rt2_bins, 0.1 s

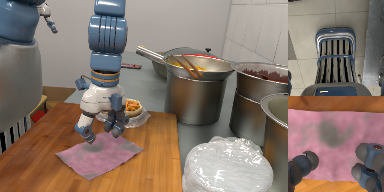R -261 -490 79, 3 4 -100, 80 -59 0, 41, tips 0 -32 115, 15 32 117, -15 31 117. L 447 -21 211, 0 0 -100, 0 -100 0, 115, tips 0 72 116, 15 -71 117, -15 -71 117. Camera -788 -607 360, 94 5 -34, 8 -99 8

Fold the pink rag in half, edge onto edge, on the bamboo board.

0 127 128 126 127 130 128 162 128 127 129 128 128 129 128 129 129 128 128 128 128 128 128 0 128 128 128 128 128 128 128 128 128
